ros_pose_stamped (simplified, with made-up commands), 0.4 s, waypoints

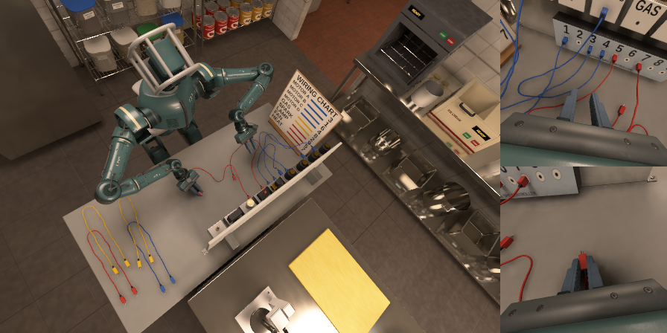R 429 -162 15, 72 13 -68, 18 -98 0, 13. L 468 181 131, 73 0 -68, 0 -100 0, 24. Base. Camera 721 -419 1267, -15 41 -90, 71 68 19
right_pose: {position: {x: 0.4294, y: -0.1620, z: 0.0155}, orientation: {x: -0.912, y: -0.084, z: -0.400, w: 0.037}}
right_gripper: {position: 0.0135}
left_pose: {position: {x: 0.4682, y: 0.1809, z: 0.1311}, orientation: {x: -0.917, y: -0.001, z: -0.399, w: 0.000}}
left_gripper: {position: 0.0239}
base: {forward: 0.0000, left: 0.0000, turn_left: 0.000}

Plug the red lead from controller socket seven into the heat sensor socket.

right_pose: {position: {x: 0.4254, y: -0.1636, z: 0.0355}, orientation: {x: -0.912, y: -0.084, z: -0.399, w: 0.037}}
right_gripper: {position: 0.0000}
left_pose: {position: {x: 0.4680, y: 0.1810, z: 0.1314}, orientation: {x: -0.917, y: -0.002, z: -0.398, w: 0.000}}
base: {forward: -0.0001, left: -0.0001, turn_left: 0.000}
